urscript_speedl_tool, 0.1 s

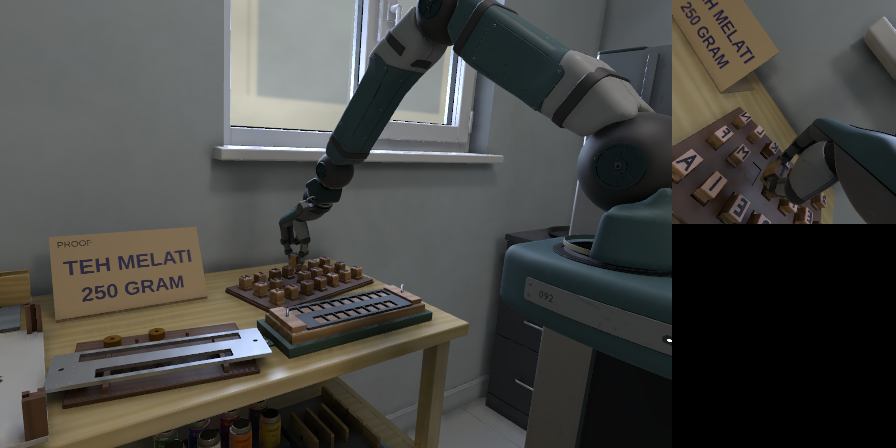R -77 277 969, 7 99 8, -73 0 68, 8, tips 15 29 124, 16 61 125, 6 44 68. Base. Camera 365, 1 20 98, 100 -5 0

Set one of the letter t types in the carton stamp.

speedl(in_tool([-0.081, -0.187, -0.011, 0.00, 0.00, 0.16]), a=5)
rq_move(255)
set_thumb([0.000, 0.000, 0.000])
set_index([0.000, 0.000, 0.000])
set_middle([0.000, 0.000, 0.000])
set_base([0.000, 0.000, 0.00])
